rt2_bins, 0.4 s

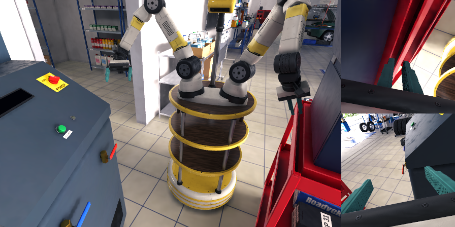R 306 -513 1066, 89 32 -34, 33 -94 -2, 110. L 355 375 1010, -23 47 -85, -20 -88 -43, 18. Camera 1187 -22 1405, -85 -19 -50, -22 97 1

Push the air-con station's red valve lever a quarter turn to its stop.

0 128 129 128 128 128 128 0 110 151 88 106 156 116 213
